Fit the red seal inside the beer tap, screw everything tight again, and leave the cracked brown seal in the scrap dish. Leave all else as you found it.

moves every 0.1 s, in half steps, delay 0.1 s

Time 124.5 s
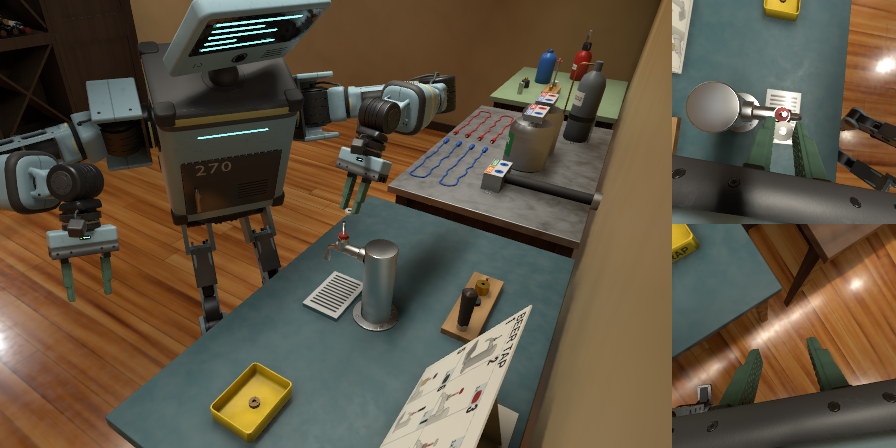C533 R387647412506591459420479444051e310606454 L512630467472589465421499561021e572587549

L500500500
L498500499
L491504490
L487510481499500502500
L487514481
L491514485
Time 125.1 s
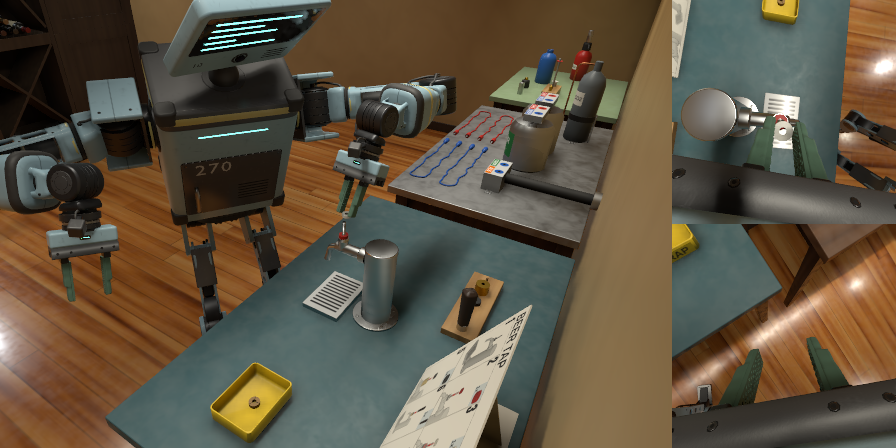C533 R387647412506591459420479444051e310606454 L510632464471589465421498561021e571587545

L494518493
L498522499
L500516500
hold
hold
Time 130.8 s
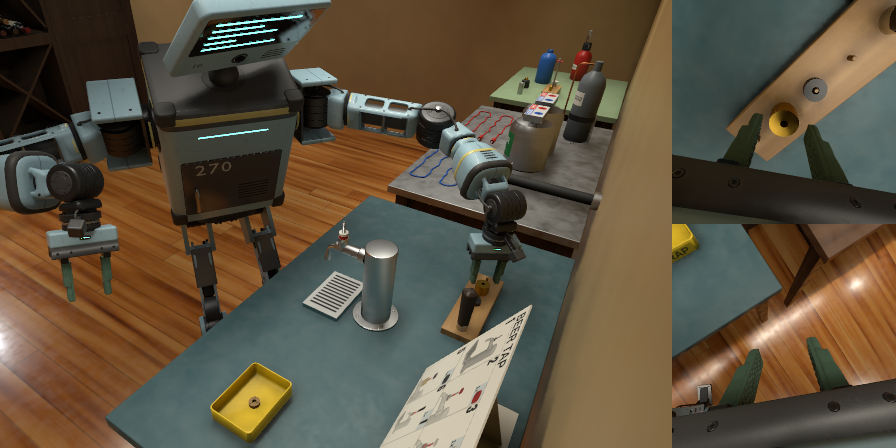C533 R387647412506591459420479444051e310607454 L600682469500600500400500498048e570604537

L500526500
L500512500501500498473
hold
L500502500500498500500
hold
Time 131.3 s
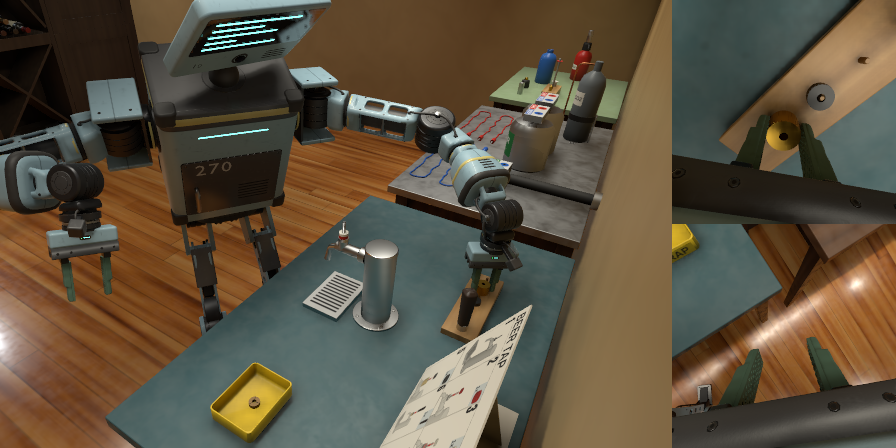C533 R387647412506591459420479444051e310607454 L600688469501600500400501498033e570607535

hold
L500482500
L497460501500496500500
L493432501500480500500
L482414501500462500500
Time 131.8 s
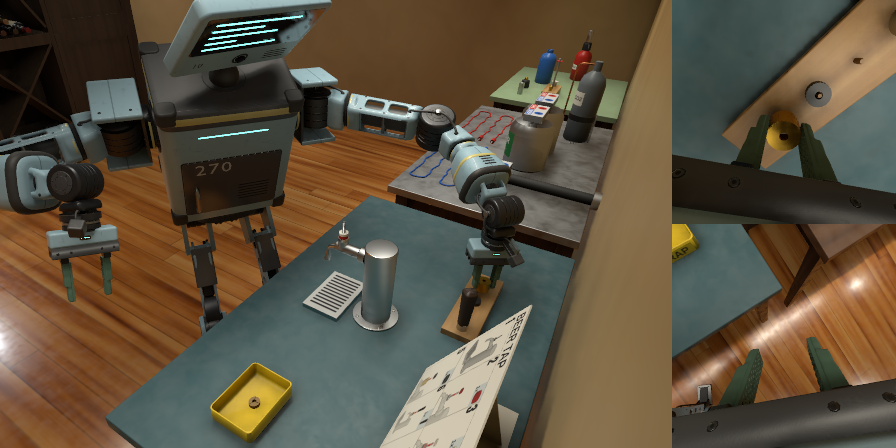C533 R387647412506591459420479444051e310607454 L599682469500600500400500494033e571603538

L460400497500448500500
L438398497502440501500e503452528
L421404496502438501500
L408416494502438501500
L399424495500436500500
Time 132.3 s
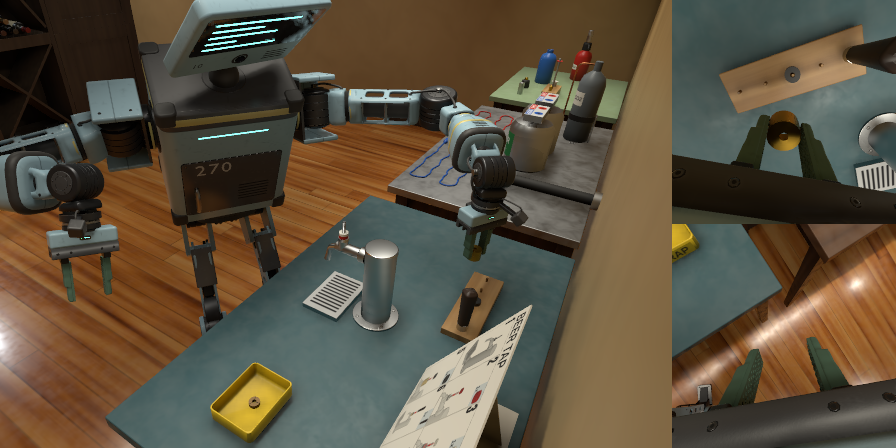C533 R387647412506591459420479444051e310607454 L587658468500600499413500450033e572594544

L393434494500436500500
L387440493501436503500e493468490
L383448492501438503500e491466481
L381454491500436500500e489466475
L379458492500436500500e484464462
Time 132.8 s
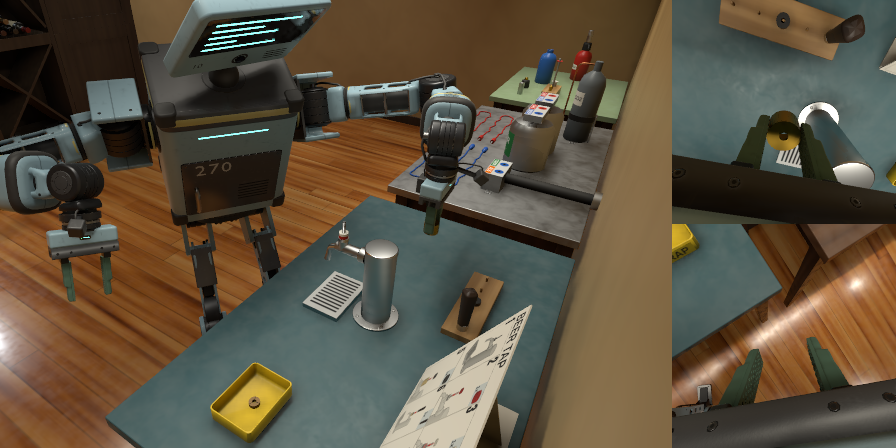C533 R387647412506591459420479444051e310607454 L557640467500600499457499410033e570585543

L378464494501436503500
L377466491501436503500
L381474491499440502500
L388482492499444502500
L413494494499460502500e470472454
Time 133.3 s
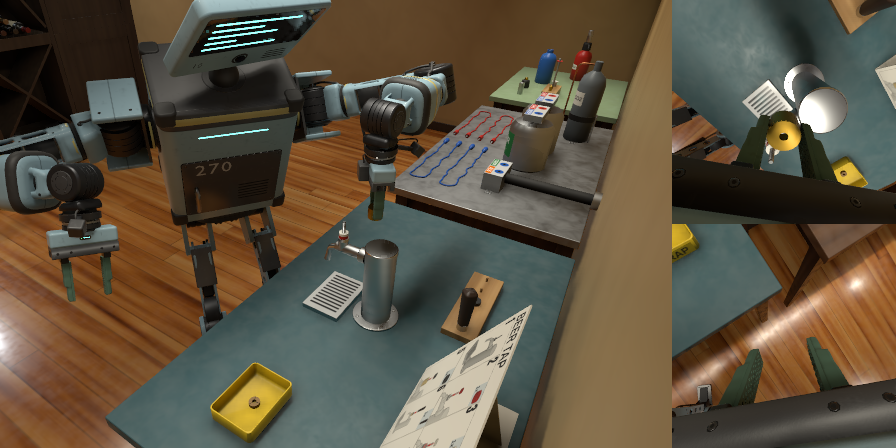C533 R387647412505591459420479444051e310607454 L521630465500600499520499402033e563574528

L441502496500480500500e477478468
L470504498500492500500
hold
hold
hold
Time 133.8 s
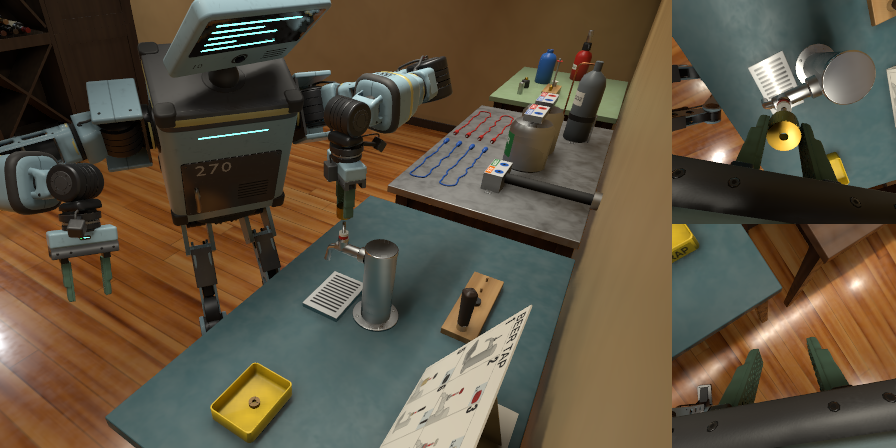C533 R387647412506591459420479444051e310607454 L510630464500600499534499406033e560571523

L501510498501496503500
L501524498501492503500
L501538498
L500548500500498500500
L498552499
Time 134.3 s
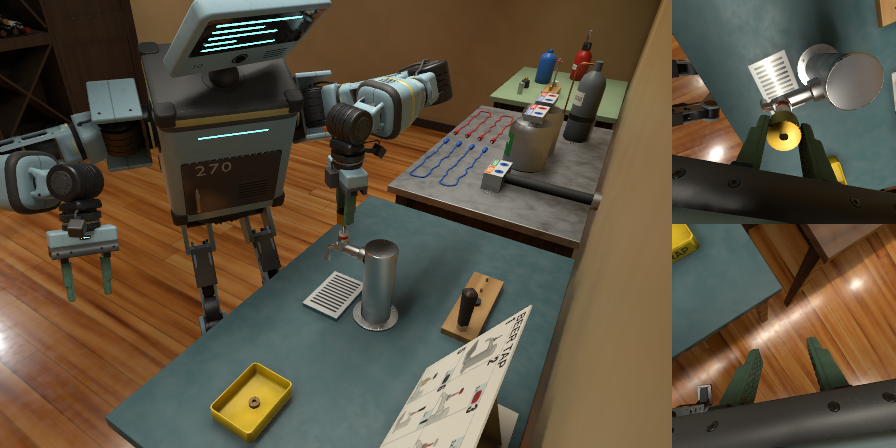C533 R387647412506591459420479444051e310607454 L510634464499600499537500407033e560574523

L498548499
L501536498
L501518498
hold
hold
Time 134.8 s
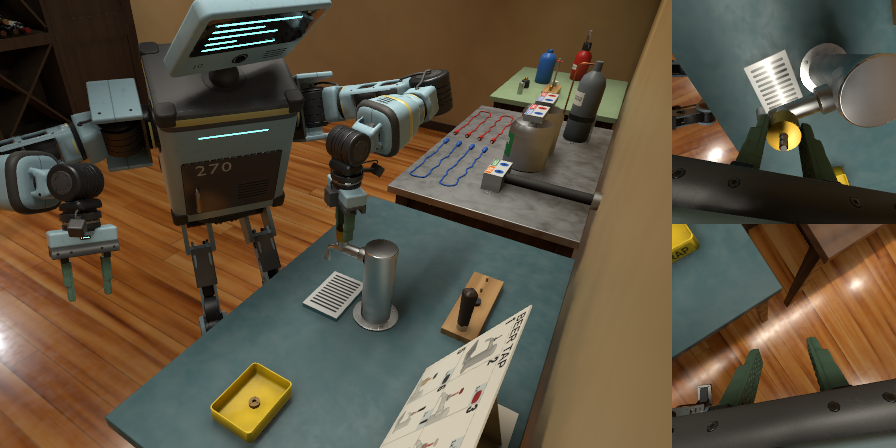C533 R387647413506591459420479444051e310607454 L510645464498600500537500407033e561578521

hold
L500504496500544500500
L500504496500588500500e503506499
L500504496498606499500
L500504496498606499500
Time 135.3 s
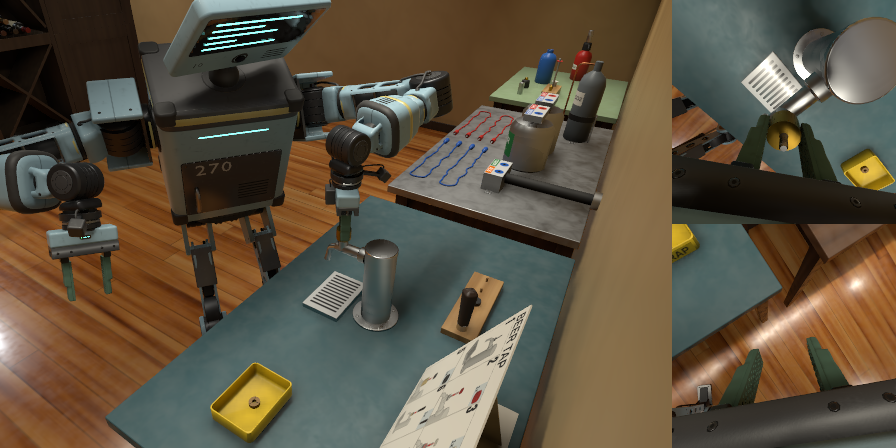C533 R387647413506591458420479444051e310607454 L510645464499600500496500400033e561579521

L500504496499608502500e503512499
L500504496499608502500
L498504495497606501500
L498504495497606501500e503512499
L498504495497608501500
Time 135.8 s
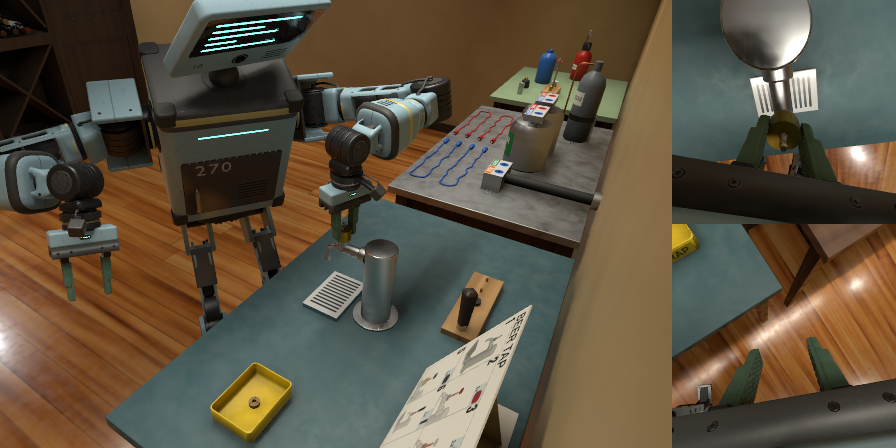C533 R387647413506591459420479444051e310607454 L510645464499600500414499449033e562582520

L498504495499608502500
L498504495499608502500e501508498
L497504497498608504500
L497504497498608504500
L497504497499606502500e503512499
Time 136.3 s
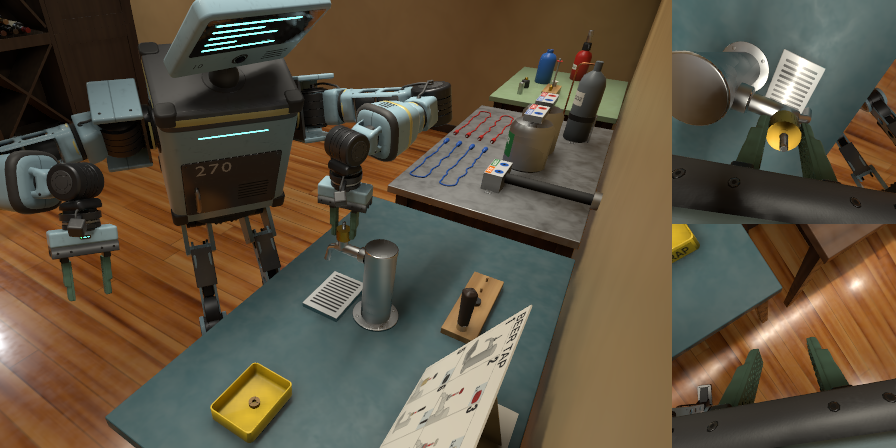C533 R387647413506591459420479444051e310607454 L509645464499600500411499546033e562584520

L497504497499606502500
L497504497498608504500e502508501
L497504497499608502500
L499504497499608502500
L499504497499608502500e502508501
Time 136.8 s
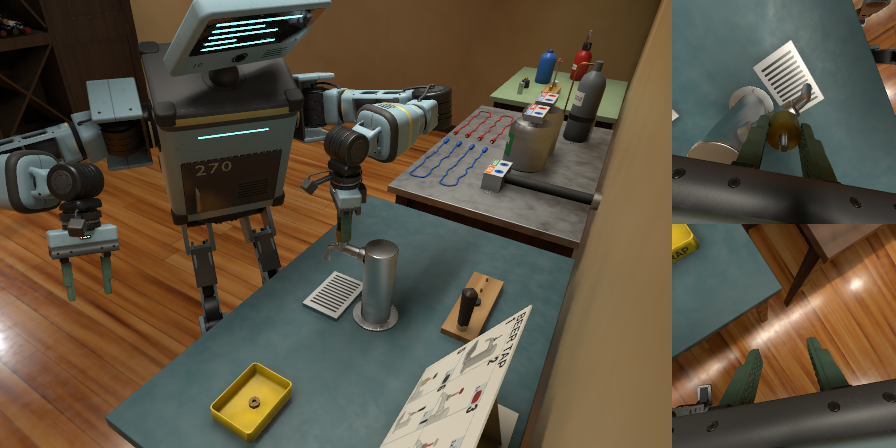C533 R387647413506591458420479444051e310606454 L509645464499600500491500600033e563587520

L499504497499608502500
L499504497499606502500
L499504497499606502500
L499504497499608502500e499508497
L499504497499608502500
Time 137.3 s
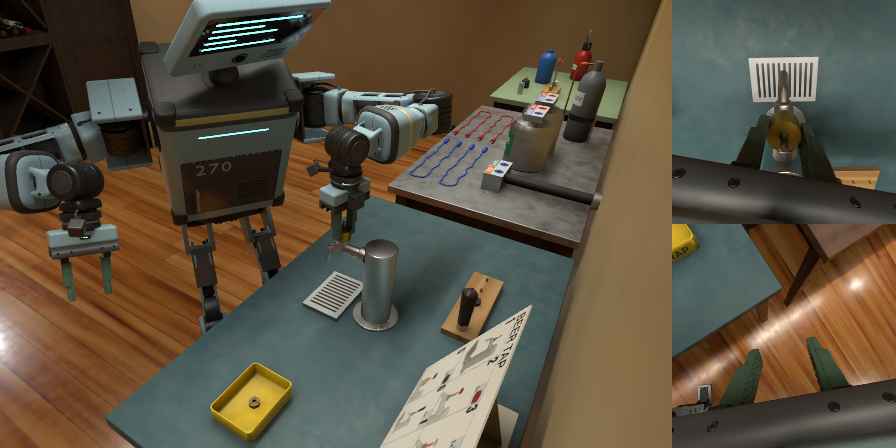C533 R387647412506591459420479444051e310607454 L509645464499600499579501561033e563590520

L499504497499606502500
L499504497500608500500e502504501
L499504497500608500500
L500504496499600502515
L499504497499564502500
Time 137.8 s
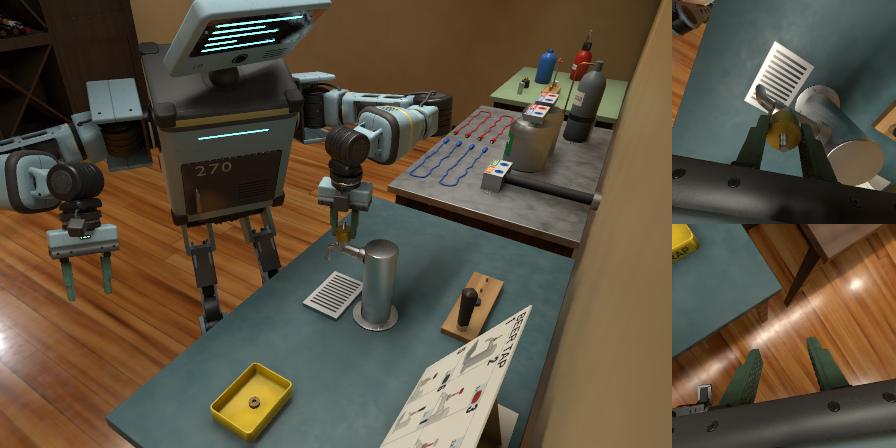C533 R387647413506591459420479444051e310607454 L510645464499600499594501466033e563591520

L499504497500516500500
L500498500500460500500e498494499
L500498500500416500500
L500500500502398501500e498492499
L498500499502396501500
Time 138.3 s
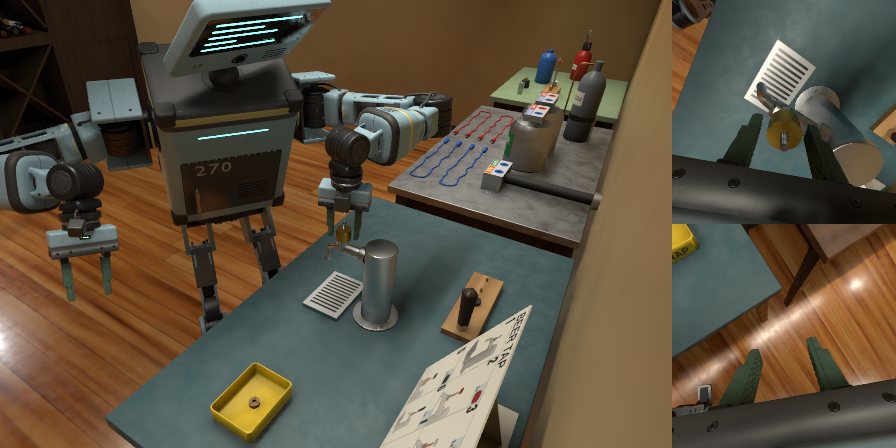C533 R387647412506591459420479444051e310607454 L509645464499600499599501489048e563591520

L498498499500394500500
L500500500500394500500e499488502
L500500500500394500500
L500500500500394500500
L500500500502394501500
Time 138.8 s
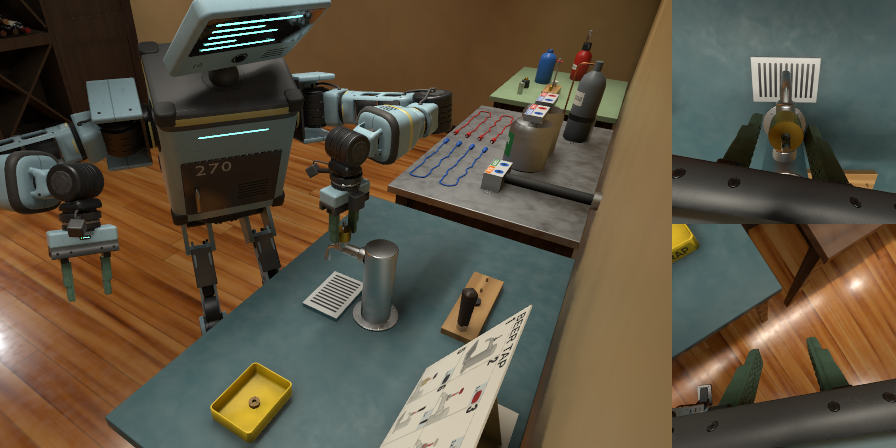C533 R387647412506591459420479444051e310606454 L509645464499600499562502578048e563589520

L501500498502396501500e498488499
L501500498501396498500
L500498500501394498500
L500498500500396500500
L500500500500394500500e499492502
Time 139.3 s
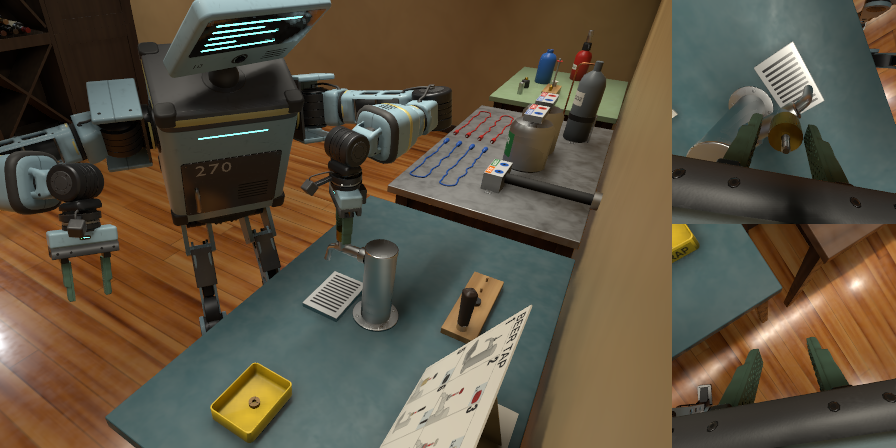C533 R387647412506591459420479444051e310607454 L509645463499600500468500595048e563587520

L500500500500394500500
L500500500500394500500e497488501
L500500500500394500500
L500500500500394500500
L500500500500394500500e499492502
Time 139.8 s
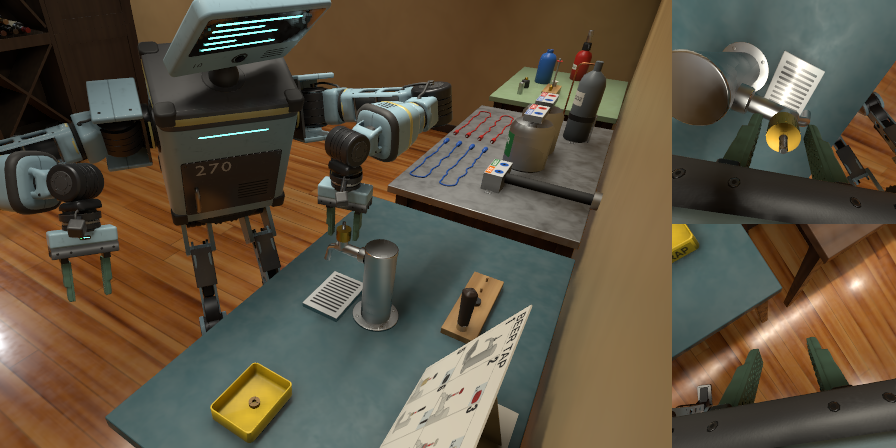C533 R387647412506591459420479444051e310606454 L509645463499600499401499514048e562585520

L502500501500396500500
L500500500502394501500e497488501
L500500500502396501500
L500498500501396498500
L500500500501394498500e497486501
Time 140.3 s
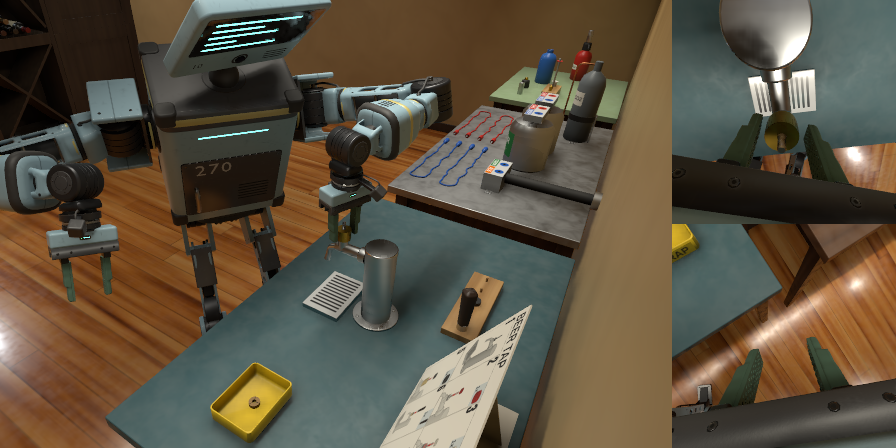C533 R387647412506591459420479444051e310607454 L509645463498600500427498432048e562582520

L500500500500394500500
L500500500500396500500
L500500500500396500500e496486500
L500500500502402501473
L499498502502438501500
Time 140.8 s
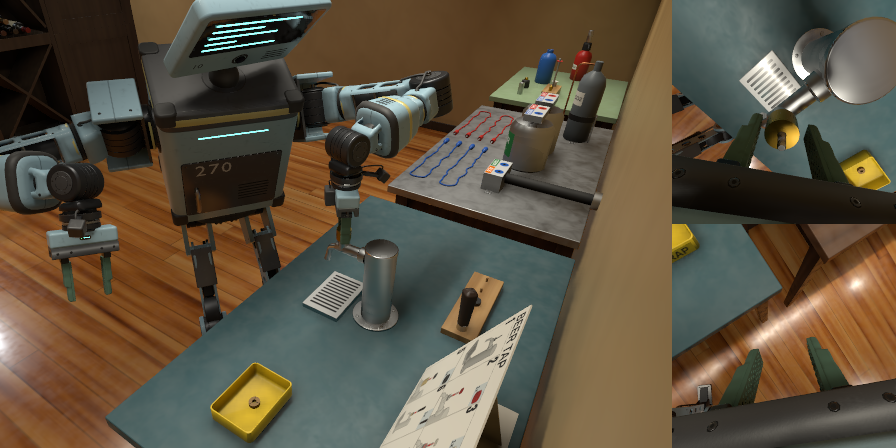C533 R387647412506591459420479444051e310607454 L509645463498600500526500403042e561578521

L500500500500474500500
hold
hold
hold
hold
L501500498498546499500
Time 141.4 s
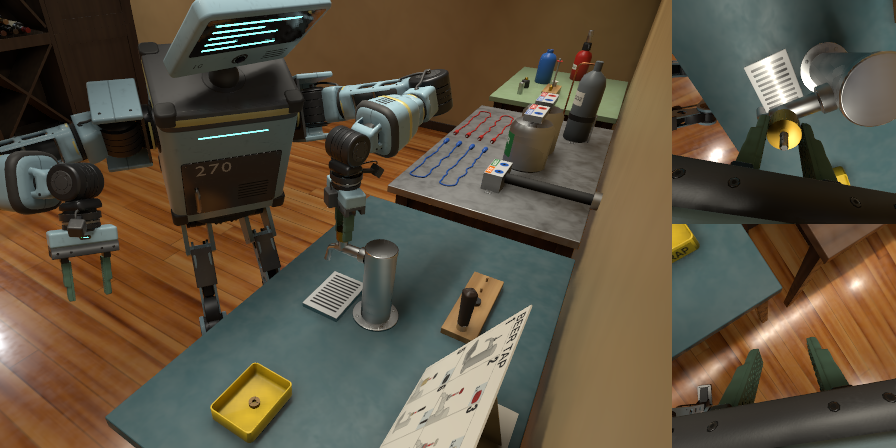C533 R387647412506591459420479444051e310607454 L509645464498600500537501407033e561578521

L501500498498590499500
L502500496498606499500e501506498
L500500496497606501500
L500500496497606501500
L500500496497608501500
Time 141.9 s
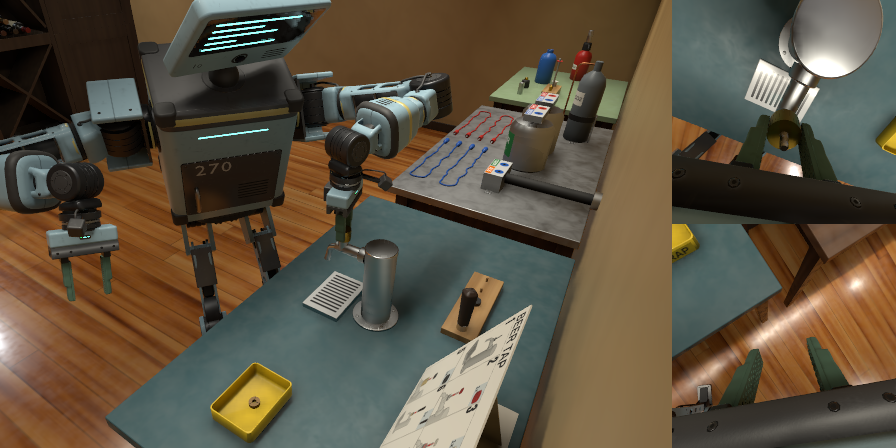C533 R387647413506591459420479444051e310607454 L509645464499600500448500415033e562581520

L500500496497608501500e502506501
L500500496497608501500
L500500496499608502500
L500500496499608502500
L500500496498606504500e502508501
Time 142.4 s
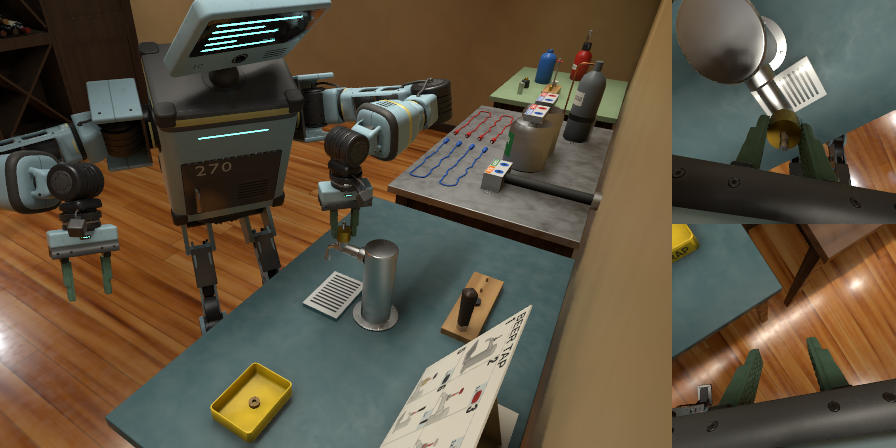C533 R387647413506591459420479444051e310607454 L510645464500600500401500489033e562583520

L498500495498606504500
L498500495498606504500
L498500495498608504500
L498500495499608502500e503510499
L498500495499608502500
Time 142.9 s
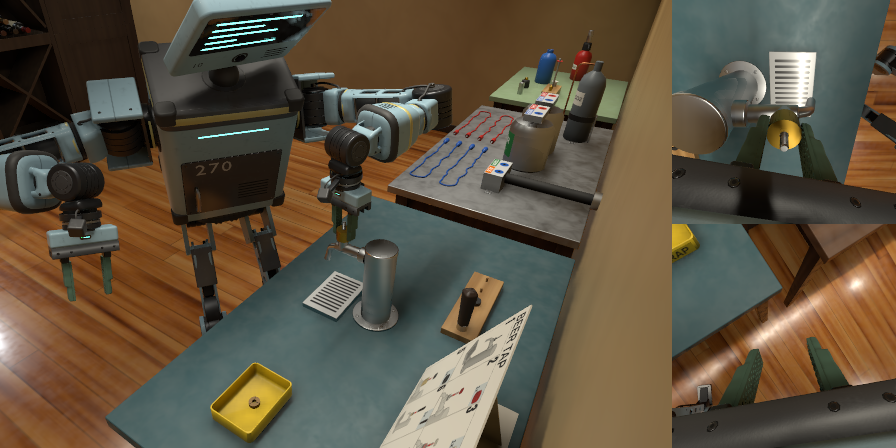C533 R387647413506591459420479444051e310606454 L510645464500600500437500578033e563586520

L497500497501606503500e501504498
L497500497501606503500
L497500497501608503500
L497500497501608503500e501508498
L497500497499608502500
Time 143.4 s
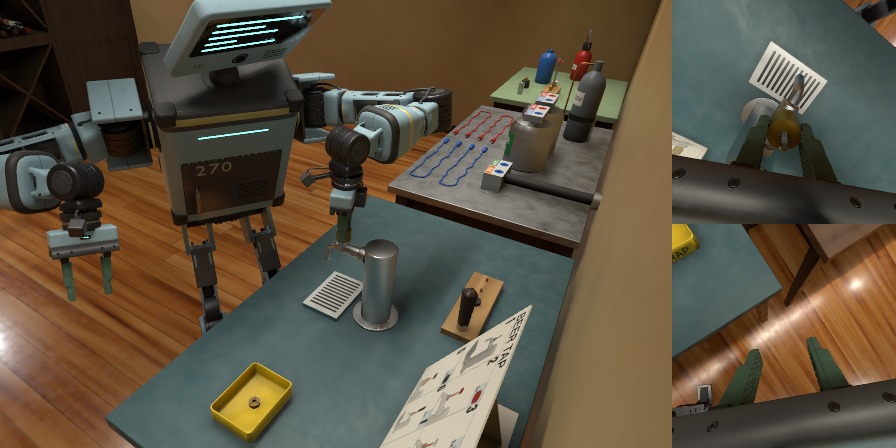C533 R387647412506591459420479444051e310607454 L510645464499600500531501595033e563588520

L497500497500608500500
L497500497500606500500e501506498
L497500497499608502500
L499500497499608502500e500502500
L499500497499606502500
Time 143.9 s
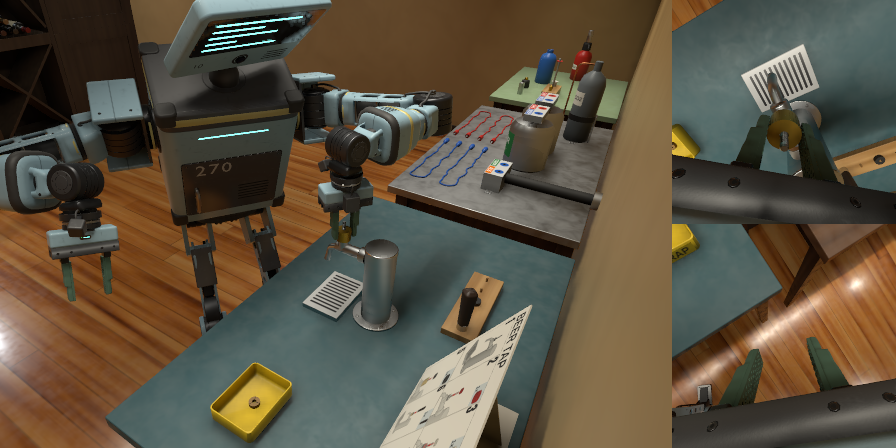C533 R387647412506591459420479444051e310607454 L510645464499600500597501524033e563590520

L499500497499608502500
L499500497499600502515
L499500497499564502500
L498500499499518502500
L500500500500460500500e501494503
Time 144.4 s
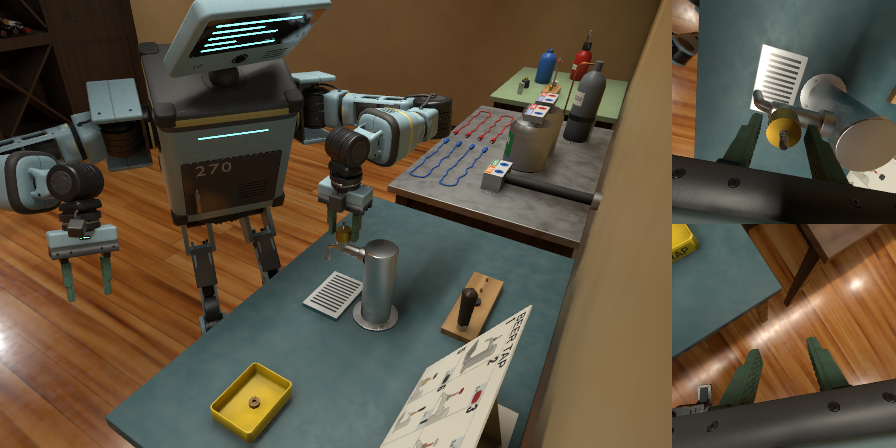C533 R387647412506591459420479444051e310607454 L509645463499600499586501449048e563592519

L500500500500416500500
L500500500500398500500e501492503
L499502502502396501500
L500498500502394501500e501492503
L500498500500394500500
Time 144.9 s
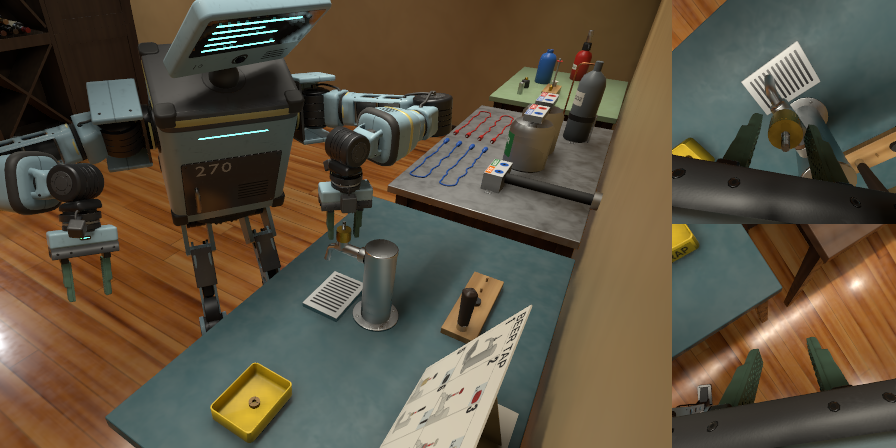C533 R387647412506591459420479444051e310607454 L509645464498600500596502528048e563591520

L500500500500396500500e499488502
L500502500500396500500
L500500500500394500500
L500500500502394501500
L500500500502394501500e498490499
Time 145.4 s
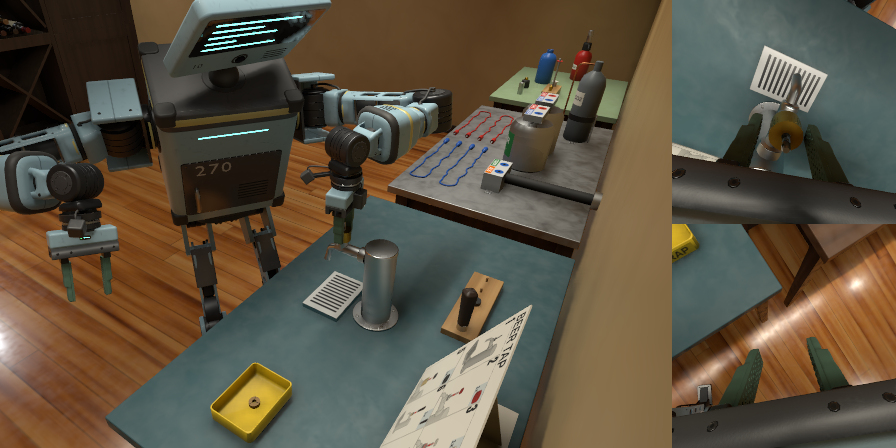C533 R387647412506591459420479444051e310607454 L509645464498600499528501596048e563589520

L500500500501396498500
L500500500501394498500
L500500500500394500500e497492501
L500500500500394500500
L500500500500396500500
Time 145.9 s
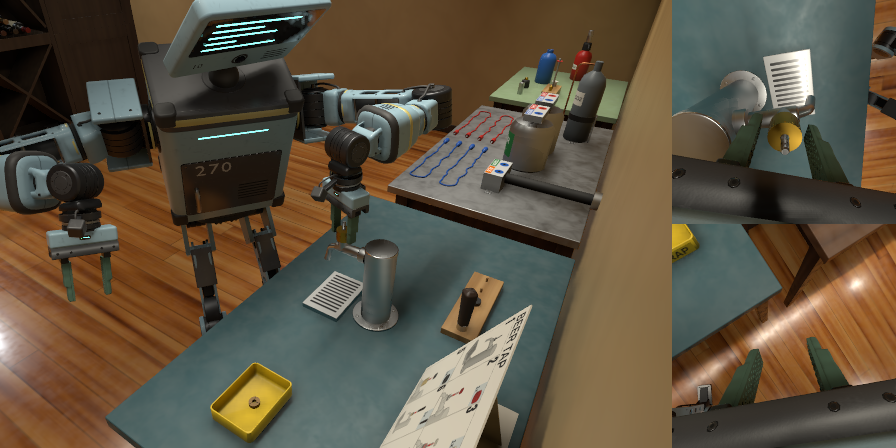C533 R387647412506591459420479444051e310607454 L509645463499600500434499575048e563586520

L500500500500396500500e497488501
L500500500500394500500
L500500500500394500500
L500500500500394500500
L502498501500394500500e498486504
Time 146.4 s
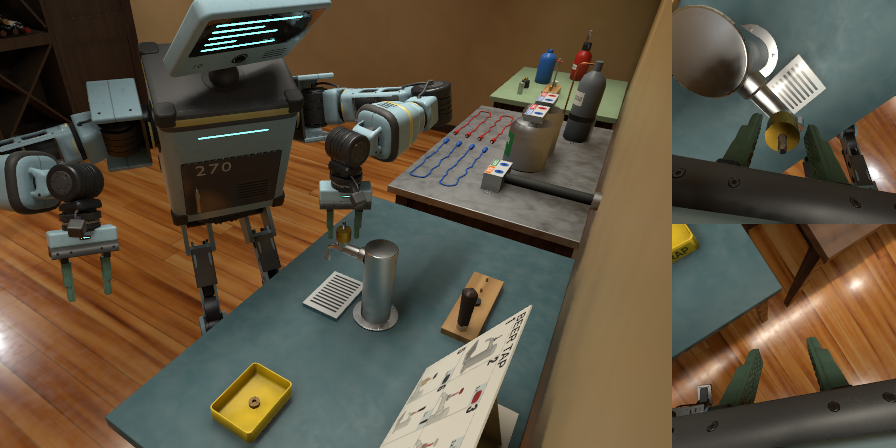C533 R387647412506591459420479444051e310607454 L509645463498600499401498486048e562584520

L500500500502394501500
L500500500502394501500
L500500500501396498500e496490498
L500500500501394498500
L500500500500394500500e494482499
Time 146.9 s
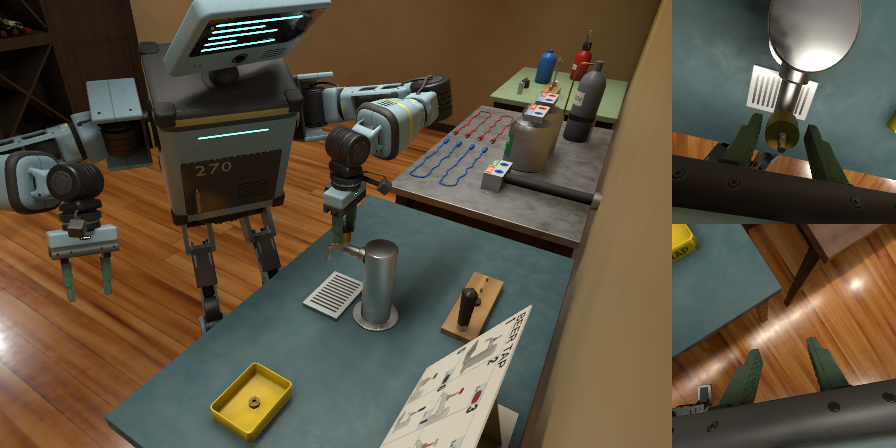C533 R387647412506591459420479444051e310606454 L509645464499600499468499405048e562581520

L500500500500394500500
L500498500500402500472
L500500500502438501500
L500500500500476500500
hold
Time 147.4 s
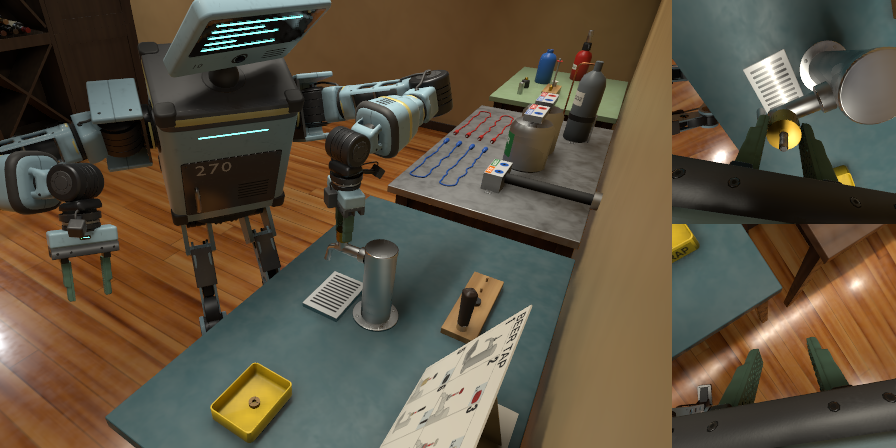C533 R387647412506591459420479444051e310607454 L509645464499600500536500407033e561578521

L499500497500500500500
hold
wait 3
L499500497500546500500
L499500497500590500500
L499500497499606502500e501508498
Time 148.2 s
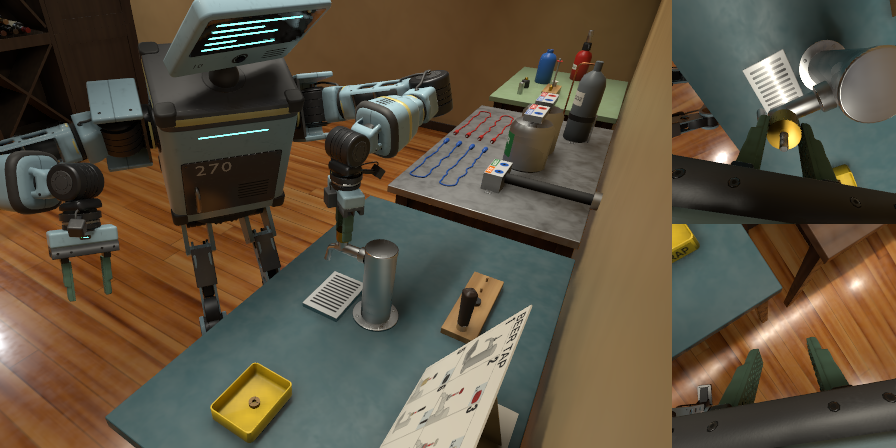C533 R387647412506591459420479444051e310607454 L509645464499600500523500403033e561579521

L500500496499608502500
L500500496499608502500
L500500496499606502500
L500500496497608501500e501510498
L500500496497608501500
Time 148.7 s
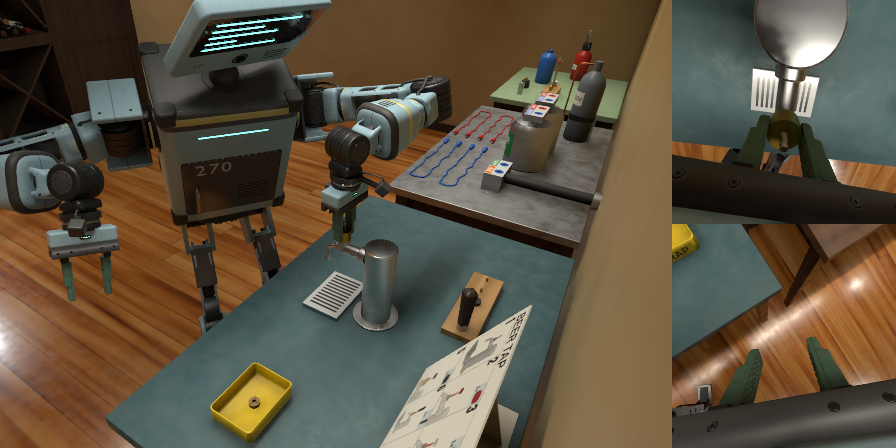C533 R387647413506591459420479444051e310607454 L509645464499600500431499427033e562582520

L500500496497608501500
L500500496499608502500e504508502
L500500496499608502500
L498500495498608504500
L498500495498608504500e500506500
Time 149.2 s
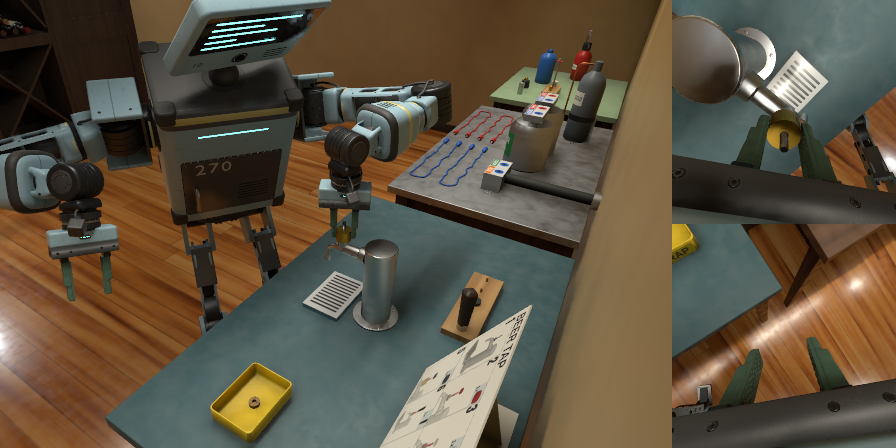C533 R387647412506591458420479444051e310606454 L510645464500600500402500519033e562584520

L498500495498608504500
L498500495499608502500
L497500497499610502500
L497500497499608502500e504506502
L497500497501608503500
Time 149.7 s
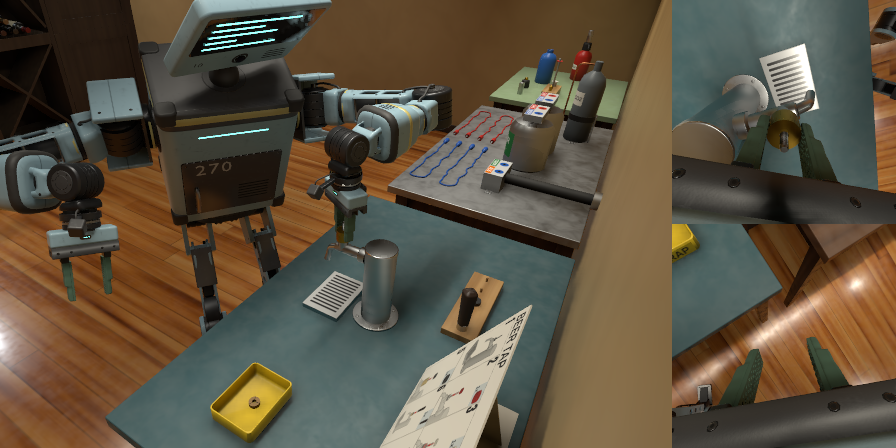C533 R387647412506591459420479444051e310607454 L510645464500600500463500593033e563587520

L497500497501608503500
L497500497501608503500e501510498
L497500497501608503500
L497500497499608502500e502506501
L497500497499608502500
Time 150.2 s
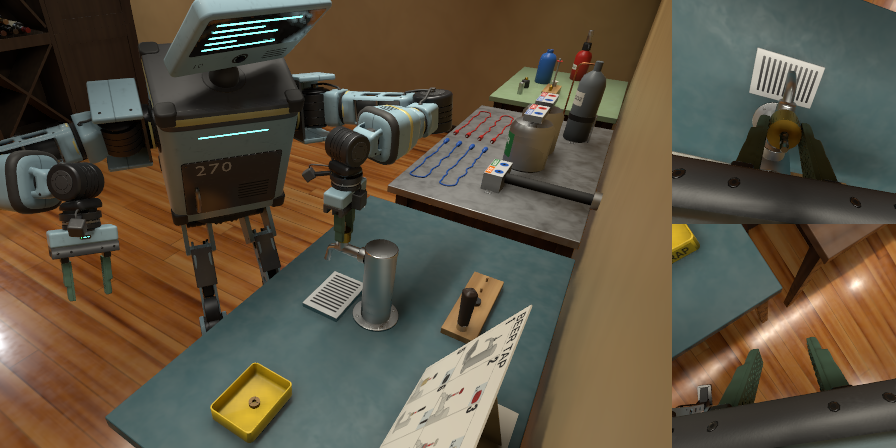C533 R387647412506591458420479444051e310607454 L510645464499600500558501581033e563589520

L497500497499608502500
L497500497499608502500e499506497
L499500497499608502500
L499500497499610502500
L499500497499602502515e500502500
